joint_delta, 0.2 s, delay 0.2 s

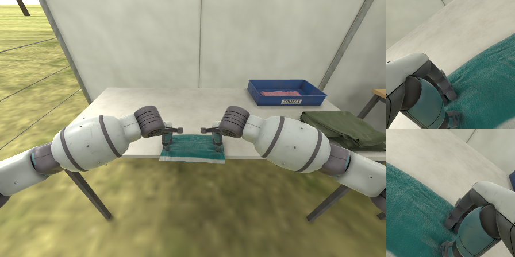R joints 89 42 -68 110 35 -80 64, 762 -113 31, 1 0 -100, 100 -1 1, 26, tips 21 34 154, 30 81 154, 6 81 154. L joints 90 43 -70 110 36 -79 63, 761 122 31, 0 0 -100, -100 0 0, 21, tips 22 -39 152, 30 -80 154, 6 -80 154. Torso joints 394. Base. Head 0 39. Camera 235 0 556, 78 0 -63, 0 -100 0

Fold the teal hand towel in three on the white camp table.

R499500500501500499500501t500499499i500500500m500501500 L499500500501501499500502t500502501i500500500m500500501 B500500500
